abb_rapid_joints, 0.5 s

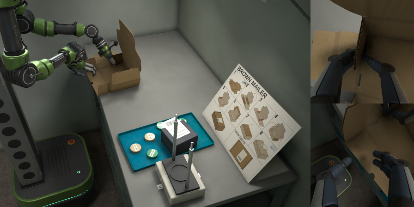R joints -44 -14 97 29 -69 53, 334 59 828, 50 24 -83, 81 -48 34, 50, tips 0 -35 146, 12 33 147, -12 33 147. L joints -12 -6 88 27 -54 89, 501 129 821, 39 22 -89, 14 -97 -17, 0, tips 0 3 142, 12 -9 145, -12 -11 145. Torso joints 751. Base. Camera 175 -1364 1814, 28 70 -66, 93 -37 0
T_ROB_R: MoveAbsJ [-43.9,-14.2,96.6,28.7,-69.4,53.4], vmax, fine, tool0;
T_ROB_R: g_MoveTo 50.3;
T_ROB_R: Set_thumb [0.0,-34.6,145.9];
T_ROB_R: Set_index [11.5,33.0,146.9];
T_ROB_R: Set_middle [-11.5,32.7,147.0];
T_ROB_L: MoveAbsJ [-12.4,-6.1,88.3,27.0,-54.1,89.1], vmax, fine, tool0;
T_ROB_L: g_MoveTo 0.0;
T_ROB_L: Set_thumb [0.0,3.4,142.2];
T_ROB_L: Set_index [11.5,-9.3,145.5];
T_ROB_L: Set_middle [-11.5,-10.6,145.1];
Set_torso [751.4];
Set_base [0.0,0.0,0.0];

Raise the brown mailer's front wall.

T_ROB_R: MoveAbsJ [-39.0,-12.2,93.7,32.3,-68.5,47.6], vmax, fine, tool0;
T_ROB_R: g_MoveTo 49.9;
T_ROB_R: Set_thumb [0.0,-34.8,146.0];
T_ROB_R: Set_index [11.5,33.1,146.8];
T_ROB_R: Set_middle [-11.5,32.8,146.9];
T_ROB_L: MoveAbsJ [-12.2,-6.6,85.8,28.8,-51.5,86.5], vmax, fine, tool0;
T_ROB_L: Set_thumb [0.0,-18.1,128.7];
T_ROB_L: Set_index [11.5,14.2,134.9];
T_ROB_L: Set_middle [-11.5,12.2,134.8];
Set_torso [750.1];
Set_base [-0.1,0.0,0.0];
